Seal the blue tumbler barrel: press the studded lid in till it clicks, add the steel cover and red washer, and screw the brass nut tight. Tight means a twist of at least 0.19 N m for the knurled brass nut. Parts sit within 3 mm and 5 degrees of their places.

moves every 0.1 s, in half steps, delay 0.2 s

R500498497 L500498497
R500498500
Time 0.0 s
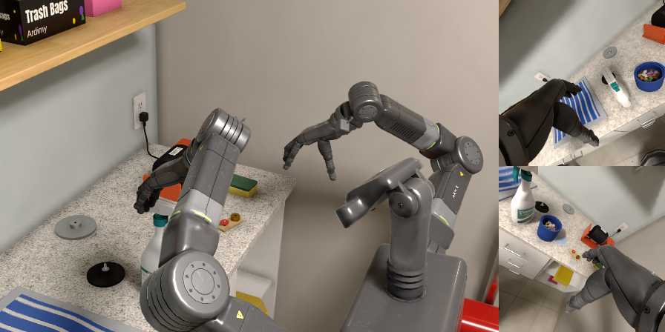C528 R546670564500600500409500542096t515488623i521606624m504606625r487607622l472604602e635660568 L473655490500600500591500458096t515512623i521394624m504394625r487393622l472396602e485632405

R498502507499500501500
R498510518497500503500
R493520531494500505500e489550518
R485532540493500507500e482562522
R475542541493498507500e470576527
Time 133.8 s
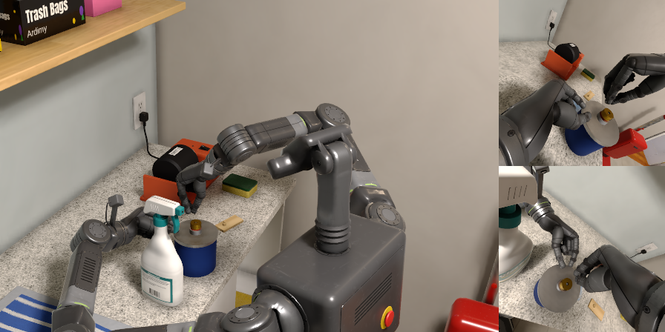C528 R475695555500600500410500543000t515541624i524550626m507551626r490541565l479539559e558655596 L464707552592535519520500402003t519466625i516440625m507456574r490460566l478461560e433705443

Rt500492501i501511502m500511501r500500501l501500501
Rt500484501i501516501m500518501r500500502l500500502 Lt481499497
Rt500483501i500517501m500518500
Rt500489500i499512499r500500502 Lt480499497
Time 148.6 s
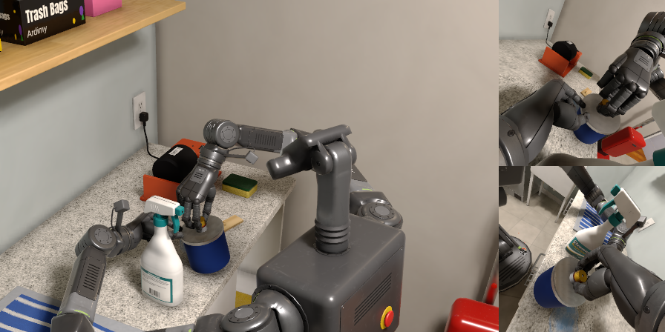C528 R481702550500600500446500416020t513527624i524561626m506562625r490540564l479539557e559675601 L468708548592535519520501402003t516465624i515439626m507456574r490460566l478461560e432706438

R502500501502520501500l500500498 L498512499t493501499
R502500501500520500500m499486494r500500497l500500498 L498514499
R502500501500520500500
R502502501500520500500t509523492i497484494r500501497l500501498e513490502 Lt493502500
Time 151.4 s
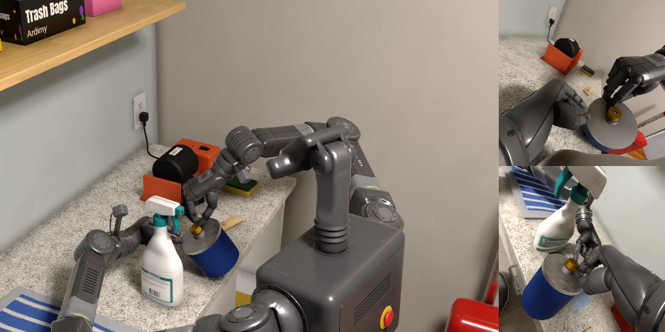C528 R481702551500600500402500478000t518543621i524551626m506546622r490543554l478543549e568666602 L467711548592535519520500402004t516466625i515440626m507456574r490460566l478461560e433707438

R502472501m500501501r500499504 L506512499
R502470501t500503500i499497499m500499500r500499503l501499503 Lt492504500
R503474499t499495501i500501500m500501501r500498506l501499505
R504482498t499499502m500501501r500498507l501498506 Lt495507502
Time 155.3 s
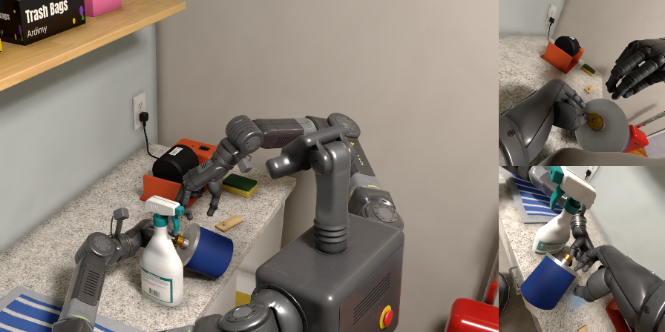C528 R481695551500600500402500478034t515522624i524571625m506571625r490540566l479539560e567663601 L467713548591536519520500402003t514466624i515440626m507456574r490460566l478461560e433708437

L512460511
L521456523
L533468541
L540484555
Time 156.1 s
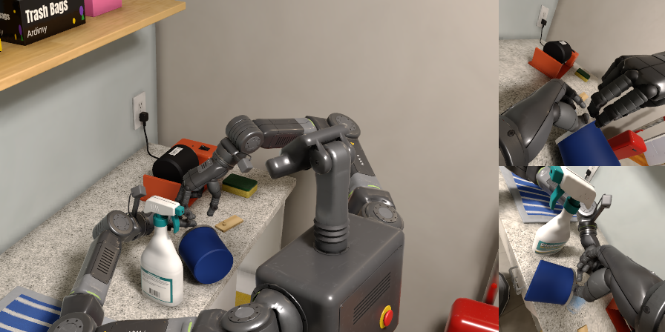C528 R481695551500600500402500478034t515522624i524571625m506571625r490540566l479539560e567663601 L476705560592536518520500402004t515467624i515440626m507456574r490460566l479461560e433704449

L504498505t500499500
L502498501
hold
hold
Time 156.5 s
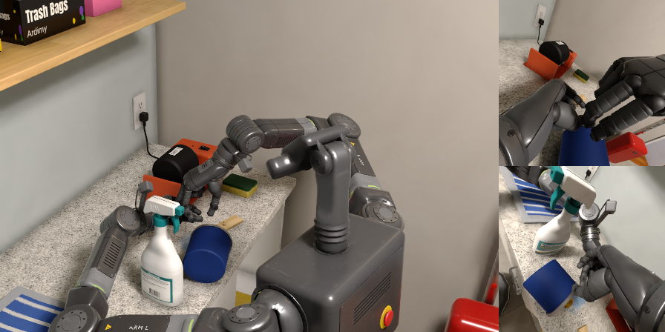C528 R481695551500600500402500478034t515522624i524571625m506571625r490540566l479539560e567663601 L478705563591536519520500402005t515467625i515440626m507456574r490460566l479461560e433703453

R502498497
hold
hold
hold
hold
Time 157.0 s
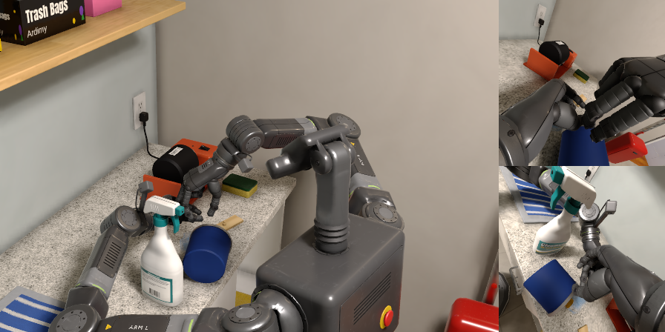C528 R481695551500600500402500478034t515522624i524571625m506571625r490540566l479539560e567663601 L478705563591536519520500402004t515467625i515440626m507456574r490460566l479461560e433703453

L498498496
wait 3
R507498504 L510500499
R516500513 L519502501
R530502527 L531504504
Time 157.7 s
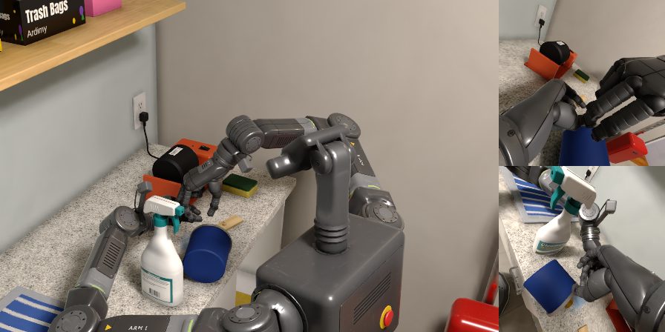C528 R481695551500600500402500478034t515522624i524571625m506571625r490540566l479539560e567663601 L478705563591536519520500402004t515467625i515440626m507456574r490460566l479461560e433703453

R542502538 L534506506
R547502545 L530512506
R545502544e562514505 L521518502
R539504538e557508502 L510518499
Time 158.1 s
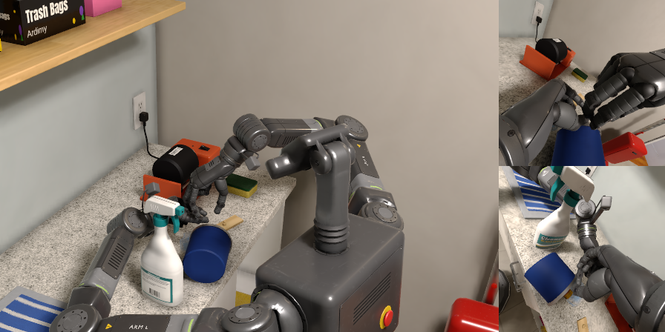C528 R486696556500600500402500478034t515522624i524571625m506571625r490540566l479539560e574666602 L483706564591536519520500402004t515467625i515440626m507456574r490460566l479461560e434703454

R534504532e546510499 L504516498
R526508522 L501516496t496503500
R519514515 L502516497t493503500
R509518508 Lt491504500
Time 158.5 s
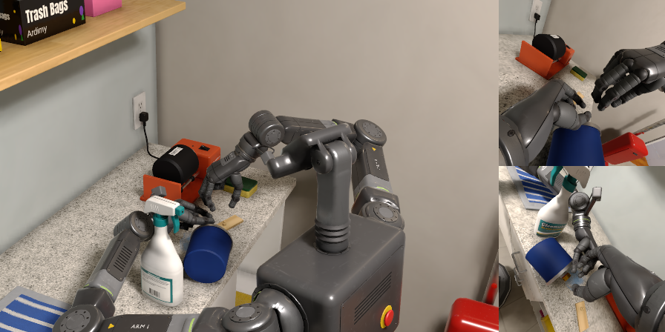C528 R494697564500600500402500478034t515522624i524571625m506571625r490540566l479539560e586668603 L485709564591536519521500402002t520465624i515440626m507456574r490460566l479461560e435705454

R503518502 Lt490505501
R501514498 Lt488505501
R501508498 Lt487506501
R499502497 Lt486505500
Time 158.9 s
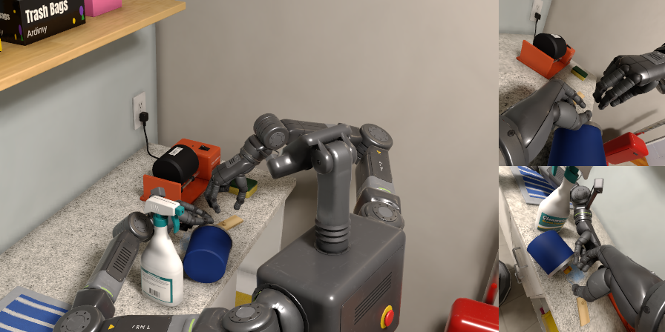C528 R497700567500600500402500478034t515522624i524571625m506571625r490540566l479539560e590671603 L485709564591536519521500402002t522464624i515440626m507456574r490460566l479461560e435705455

Lt485505500
Lt484506500
R501498498 Lt483506500
Lt483506500
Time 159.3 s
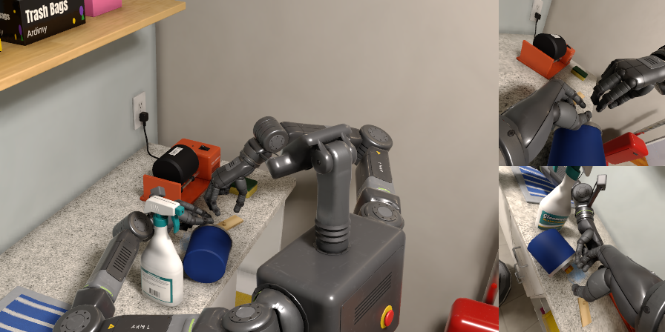C528 R497702567500600500402500478034t515522624i524571625m506571625r490540566l479539560e590672603 L485709564591536519521500402002t520465624i515440626m507456574r490460566l479461560e435705455

R503496499500502500500 L506516494t482506499
R506496499500506500500 Lt482507499
R510492499500512500500
R516490498500520500500 Lt482507499
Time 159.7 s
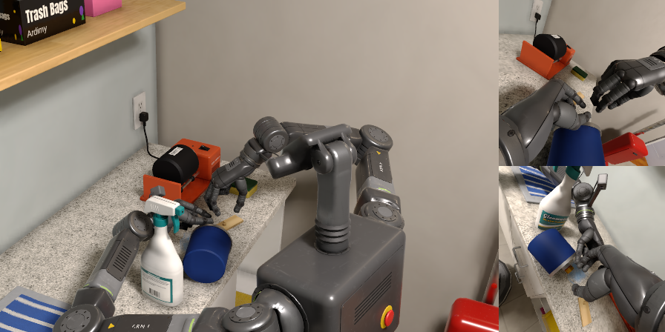C528 R497702567500600500402500478034t515522624i524571625m506571625r490540566l479539560e590672603 L485709565591536519521500402003t518465624i515440626m507456574r490460566l479461560e435705455

R519488496502528501500 Lt481507499
R519490493502536501500 Lt481508499
R517492492500538500500 Lt481508498
R510494492499538502500 Lt481508498
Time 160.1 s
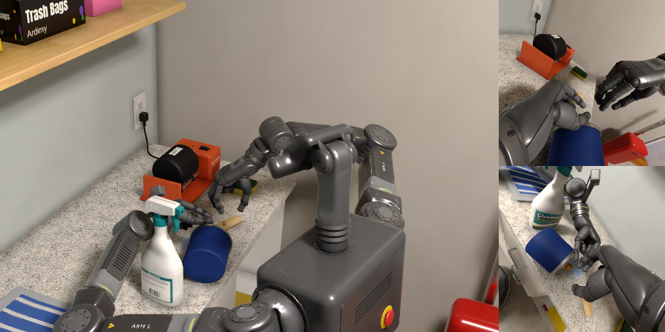C528 R500700567500600500400500492034t515522624i524571625m506571625r490540566l479539560e593671602 L485708565591536519521499402003t517465624i515440626m507456574r490460566l479461560e435704455

R506496494499538502500 Lt480508498
R503496495496538502500e492482497 Lt480509499
R502498494496538502500
R502498494498540503500 Lt480509499
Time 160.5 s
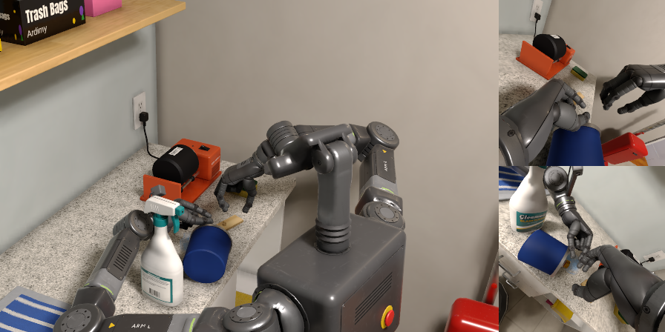C528 R502699566499600499402499519034t515522624i524571625m506571625r490540566l479539560e593669602 L485708565591536519521499402003t516465624i515440626m507456574r490460566l479461560e435704455

R503498492499540502500 Lt480509499
R502498494498538503500
R502498494496538502500
R502498494496538502500 Lt480509498
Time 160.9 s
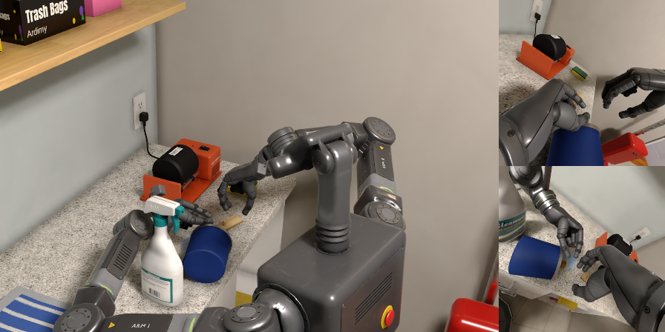C528 R503699565496600498411498546034t515522624i524571625m506571625r490540566l479539560e589665602 L485708565591536519521499402003t516466624i515440626m507456574r490460566l479461560e435704455

R502498494498538503500
R501498491498538503500
R501498491496540502500e462472492
R501498491497538501500 Lt480510499
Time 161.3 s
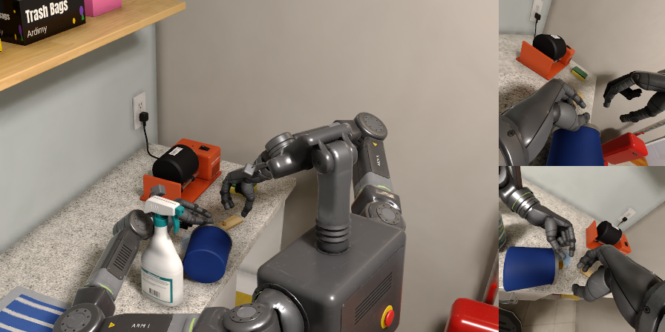C528 R503699564493600497427497568034t515522624i524571625m506571625r490540566l479539560e583662602 L485708565591536519521499402003t515466624i515440626m507456574r490460566l479461560e435704455

R502498494499538502500
R500500493498538503500
R501500491496538502500e465466484 Lt479510498
R501500491496538502500e472450477
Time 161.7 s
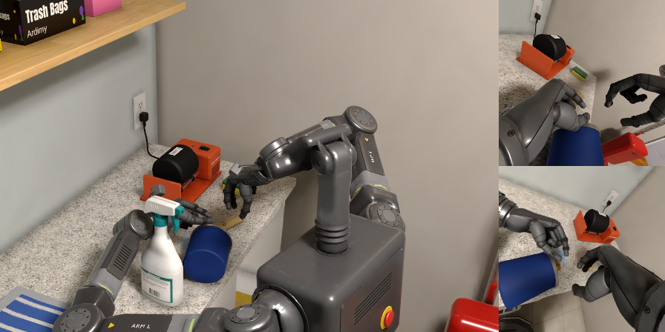C528 R503699563490600497448498585034t515522624i524571625m506571625r490540566l479539560e576657600 L485708565591536519521499402004t515466624i515440626m507456574r490460566l479461560e434704455

R501498491498536503500e475452476
R501498491499532502500e478456478
R502498494499526502500e484462480 Lt481510498
R501498496499520502500e489470483
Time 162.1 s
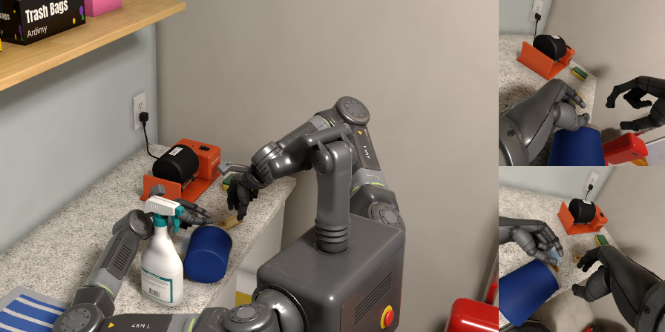C528 R503700562488599497470499595034t515522624i524571625m506571625r490540566l479539560e569649596 L484708565591536519521499402004t514467624i515440626m507456574r490460566l479461560e434704455

R501500496499514502500e496476488
R499500497498508499500
R501498498498504499500e498490492 Lt482510499
R501498498500502500500e501492496
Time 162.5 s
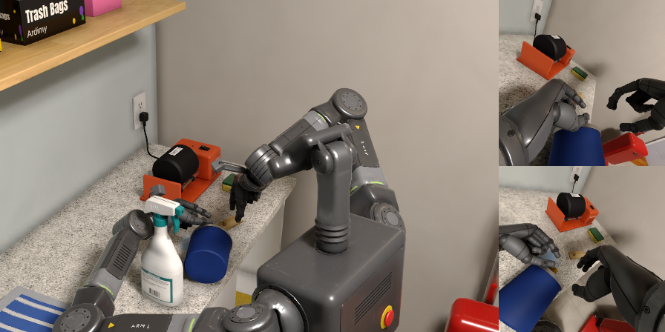C528 R503700561486599499488500599034t515522624i524571625m506571625r490540566l479539560e567643593 L484708565591536519521499402004t514466624i515440626m507456574r490460566l479461560e434704455

hold
hold
Lt483510499
hold
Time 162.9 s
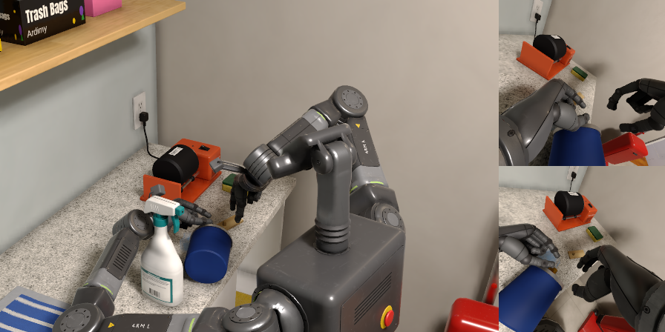C528 R503700561486599499490500600034t515522624i524571625m506571625r490540566l479539560e567641592 L484708565591536519521499402004t514467624i515440626m507456574r490460566l479461560e434704455

Rt500494502i500509501m500504501r500500501
Rt499475500i500529497m500519500r499502515l500499505
Rt499457493i499547489m499538495r497523541l499506528 Lt484510499
Rt500454484i497543484m498545488r496566544l494540544
Rt499467483m498537485r497585521l489578524
Rt498483487i499514490r501559500l492575498
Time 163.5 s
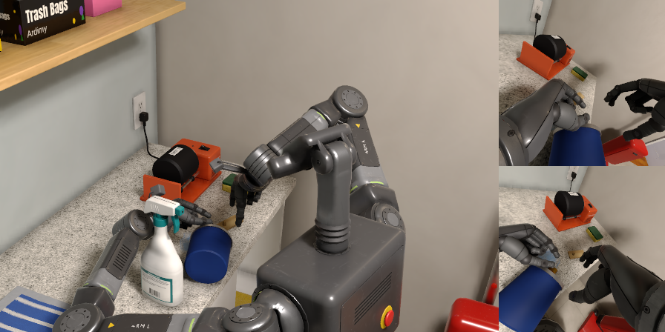C528 R503700561486599499490500599082t514499625i523600623m506591625r489543586l479537569e567641592 L484708565591536519521499402004t514467624i515440626m507456574r490460566l479461560e434704455

Rt501494494i500507495m499511493r502524492l496543482
Rt502497497r501511494l501513489 Lt484509499
Rl500507493 Lt485509499
R499508497
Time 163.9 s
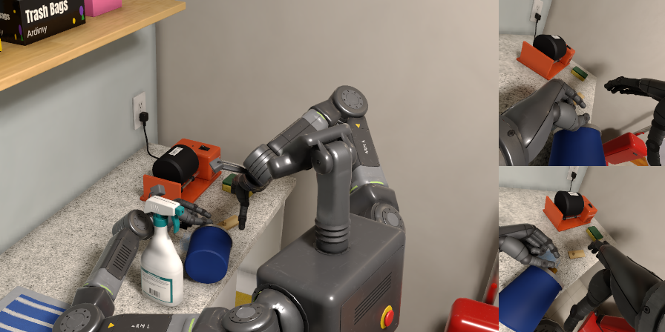C528 R503700561486599499490500599096t513466608i521627608m505627611r487622610l469615594e567641592 L484708565591536519521499402005t514467624i515440626m507456574r490460566l479461560e434704455

R497520498
R494538498
R492554497
R492562497 Lt485510499
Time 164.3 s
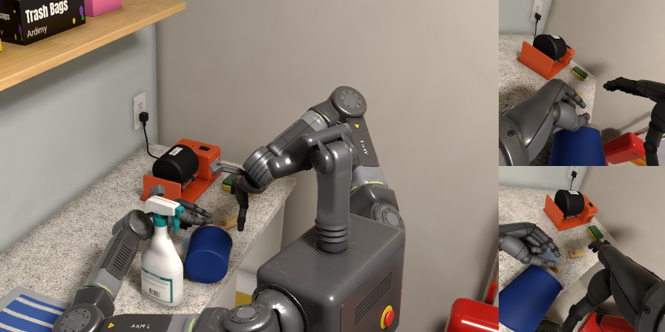C528 R503702561486599499490500600096t515464606i521630607m504630608r488630605l470624585e566642592 L484708565591536519521499402004t515467624i515440626m507456574r490460566l479461560e434704455

R492560497
R495554497e474520502
R495546497
R497536498 Lt484509499
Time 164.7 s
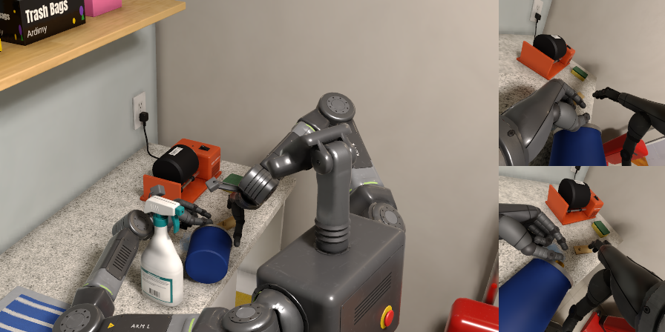C528 R501714561486599499490500599096t515464606i521630607m504630608r488630605l470624585e560647593 L484708565591536519521499402004t515467624i515440626m507456574r490460566l479461560e434704455

R496530499
R498520499 Lt485508499
R498512499
hold
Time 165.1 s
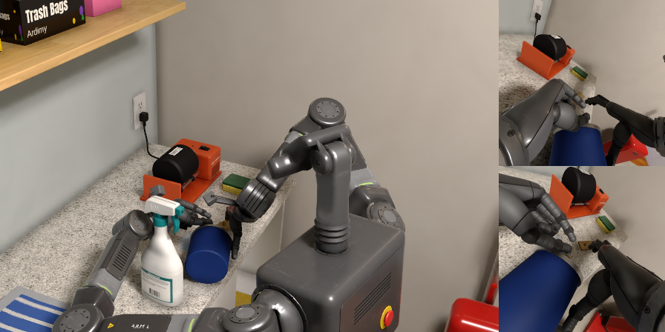C528 R500722561486599499490500599096t515464606i521630607m504630608r488630605l470624585e556651594 L484708565591536519521499402004t515467624i515440626m507456574r490460566l479461560e434704455

Lt485507500
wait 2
Lt485506499
L508518496
L507516497t485507499
L505512496
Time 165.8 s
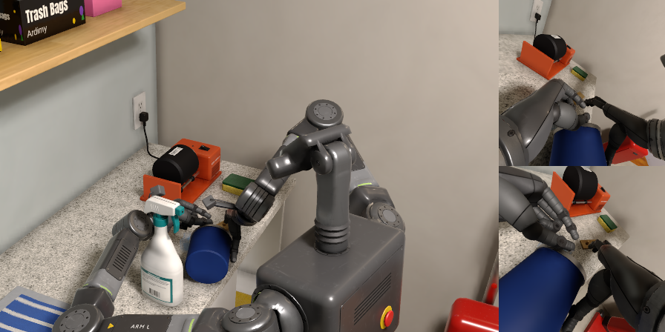C528 R500724561486599499490500599096t515464606i521630607m504630608r488630605l470624585e555652594 L484708564591536519521499402004t515466624i515440626m507456574r490460566l479461560e434704455

L505508496
L505504496t486506499
L505502496t488506499
L502500497
L502498497t492506500
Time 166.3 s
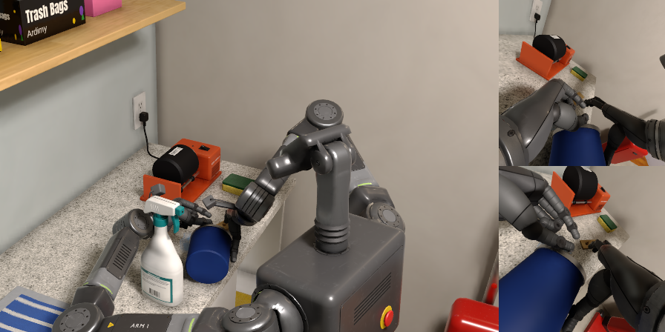C528 R500724561486599499490500599096t515464606i521630607m504630608r488630605l470624585e555652594 L485708565591536519520499402004t512467624i515440626m507456574r490460566l479461560e434704455

L501496496t494505501
L501494496t497505501
L494492498t498504501
L484488502t500503500
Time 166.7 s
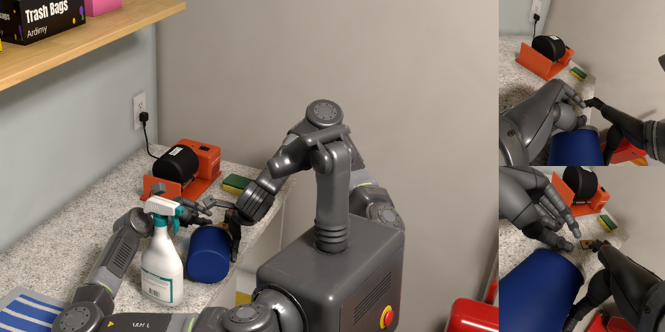C528 R500724561486599499490500599096t515464606i521630607m504630608r488630605l470624585e555652594 L485707565591536519520499402005t507468624i515440626m507456574r490460566l479461560e434704455

L466480504t504507500i500495499e498488503
L445472504501500503500t508507500i499490499
L421466500t508511500i500485500
L404464489499500504500t505511500i499485500
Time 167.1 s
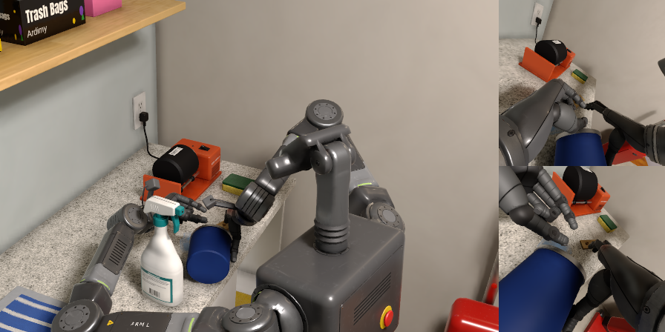C528 R500724561486599499490500599096t515464606i521630607m504630608r488630605l470624585e555652594 L482705565591536519520500402010t507472624i516439625m507456574r490460566l479461560e434702456

L398466476i500490500
L396468465499500504500
L407470460e492478483
L420474458e492478483
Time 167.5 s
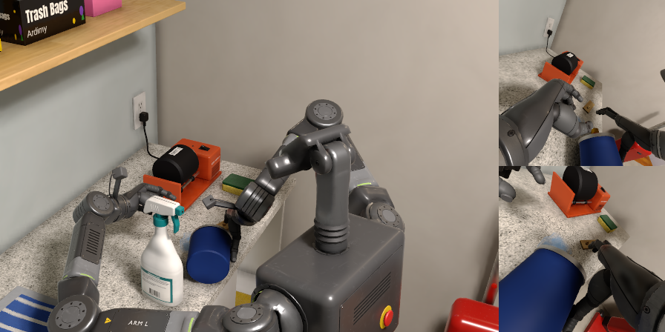C528 R500724561486599499490500599096t515464606i521630607m504630608r488630605l470624585e555652594 L460697563590538519520500402032t515485624i515421625m507456574r490460566l479461560e433699455

L435480461499500502500
L448484470
L462488477501500503500
L477492484
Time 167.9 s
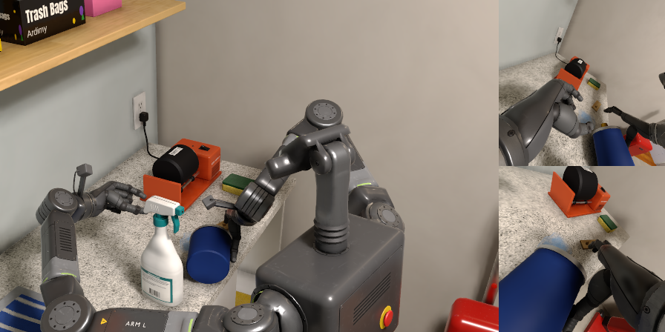C528 R500724561486599499490500599096t515464606i521630607m504630608r488630605l470624585e555652594 L444693555590540519520500402033t515486624i515421625m507456574r490460566l479461560e431695451

L488494492
hold
hold
hold
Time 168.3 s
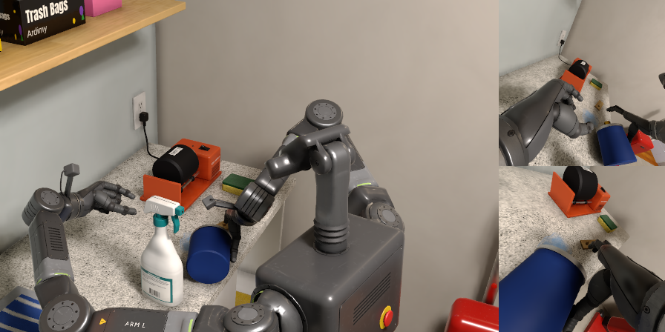C528 R500724561486599499490500599096t515464606i521630607m504630608r488630605l470624585e555652594 L439692552589541519520500402033t515486624i515421625m507456574r490460566l479461560e431694451

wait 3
L503498499
hold
hold
R500496500500494500500
R497494501500486500500
R493492500500480500500
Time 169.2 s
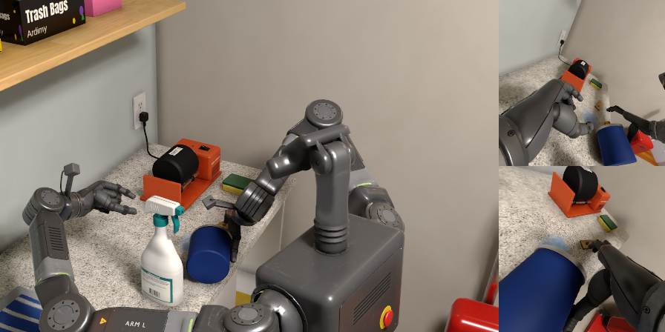C528 R500724561486599499490500599096t515464606i521630607m504630608r488630605l470624585e555652594 L439691553589541519520500402033t515486624i515421625m507456574r490460566l479461560e431694451

R489492498499478502500
R486492496499474502500
R484492494500472500500
R483490493502468501500
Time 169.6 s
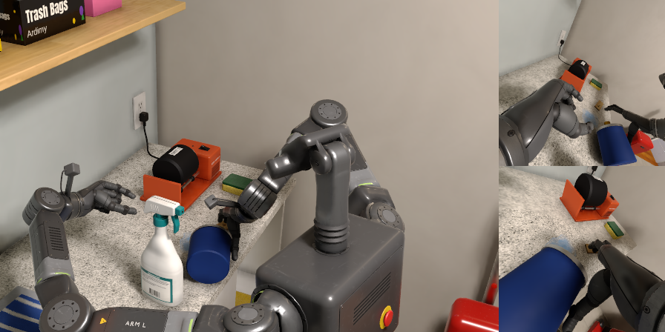C528 R498723561486599496475500597096t515464606i521630607m504630608r488630605l470624585e558652595 L439691553589541519520500402033t515486624i515421625m507456574r490460566l479461560e431694451

R484490492501466503500e524500507
R483490489499464502500e524502507
R483490486499464502500e521500504
R482490483499462502500
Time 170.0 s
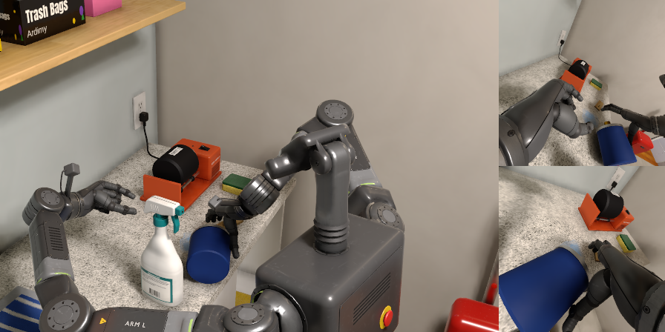C528 R494721559487599493454500589096t515464606i521630607m504630608r488630605l470624585e562653596 L439692553589541519520500402033t515486624i515421625m507456574r490460566l479461560e431694451

R484490484499460502500
R483488482499460502500
R484488480499460502500
R488490478499460502500
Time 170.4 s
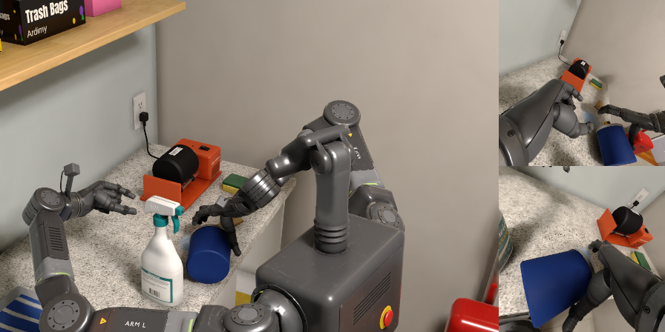C528 R490720556489599489431500572096t515464606i521630607m504630608r488630605l470624585e567653598 L439692553589541519520500402033t515486624i515421625m507456574r490460566l479461560e431694451

R488492478499460502500
R489494476499460502500
R492496476499462502500e509500501
R494496477500464500500e506500502
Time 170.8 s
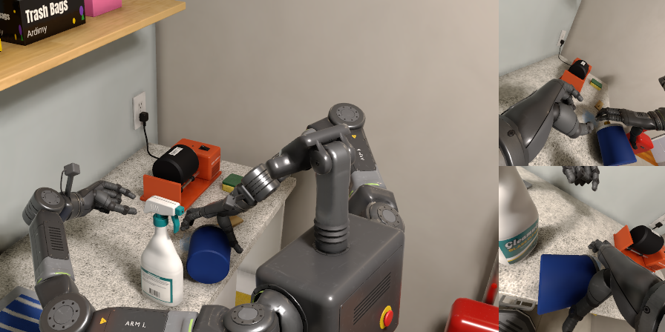C528 R487718552492599486413500550096t515464606i521630607m504630608r488630605l470624585e570655599 L439691553589541519520500402033t515486624i515421625m507456574r490460566l479461560e431694451

R497496476500466500500t500503503i500497503m500497503r500497502l500499501e503504502
R501500477498468499500t500504504i500497502m500498501e504512505
R504500479499470502500t500502502i500498502m500497502r500498502l501498502e507510504
R505504482499472502500t500502502r500497503e507508504
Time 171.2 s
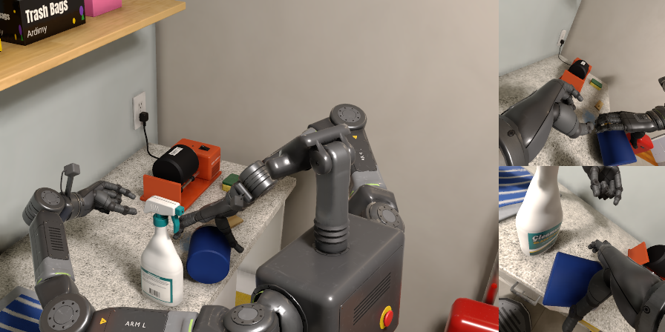C528 R486718547496599484403500526096t515465607i521628608m504629610r488629606l470622587e571656599 L439692553589541519520500402033t515486624i515421625m507456574r490460566l479461560e431694451

R507506483499474502500t500505503i500497502m500497501r500495505l501498502
R509510487498480499500t500501501i500498502m500498502r500498502
R508508488500484500500t500503503i500495504m500496504r500497502
R506504492500490500500t500505503i500497501m500499500
